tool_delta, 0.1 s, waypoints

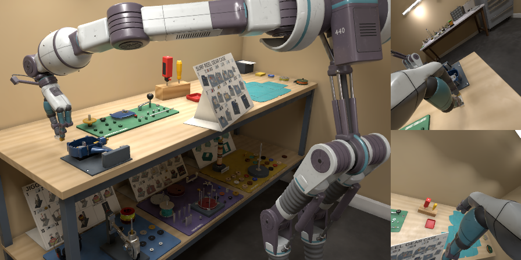R 166 17 1769, 0 100 0, -44 0 90, 119, tips 21 -14 152, 30 130 154, 6 130 155. L -470 508 1226, 1 100 0, -80 1 59, 0, tips 22 -43 153, 24 -72 156, 9 -55 82. Base. Camera 584, 1 37 93, 100 -3 0

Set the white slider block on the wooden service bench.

R500500500500500500500t500500500 L500506526499500502499t500495498i500504498m500500501 B500500500
